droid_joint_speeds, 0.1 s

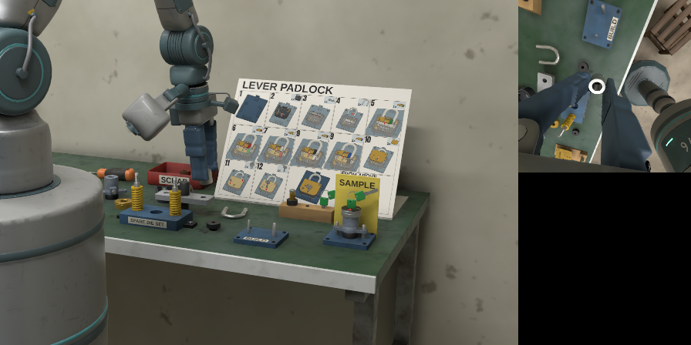R joints 7 27 131 -7 16 -102, 455 -63 138, 11 -5 -99, -97 -20 -10, 24. Torso joints 248. Base. Camera -743 -943 518, 82 51 -25, 53 -85 1

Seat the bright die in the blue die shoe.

[-0.51, 0.06, -0.19, 0.17, 0.34, 0.36, 0.84, 0.000, 0.000, 0.000, 0.00]
